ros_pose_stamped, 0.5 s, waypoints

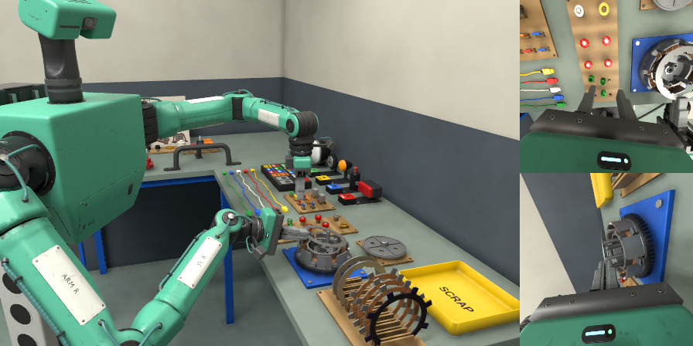R 582 161 102, 83 50 -23, -20 -11 -97, 2. L 542 341 145, 0 0 -100, 27 -96 0, 40. Base. Camera 714 -749 585, -25 91 -33, 97 26 0
right_pose: {position: {x: 0.5818, y: 0.1610, z: 0.1016}, orientation: {x: -0.682, y: 0.387, z: -0.304, w: 0.541}}
right_gripper: {position: 0.0016}
left_pose: {position: {x: 0.5422, y: 0.3406, z: 0.1448}, orientation: {x: -0.991, y: -0.137, z: 0.002, w: 0.000}}
left_gripper: {position: 0.0398}
base: {forward: 0.0000, left: 0.0000, turn_left: 0.000}

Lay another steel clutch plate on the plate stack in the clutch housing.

right_pose: {position: {x: 0.5821, y: 0.1612, z: 0.0908}, orientation: {x: -0.681, y: 0.383, z: -0.307, w: 0.543}}
right_gripper: {position: 0.0004}
left_pose: {position: {x: 0.5420, y: 0.3407, z: 0.1450}, orientation: {x: -0.991, y: -0.137, z: 0.001, w: 0.000}}
base: {forward: -0.0001, left: -0.0001, turn_left: 0.000}
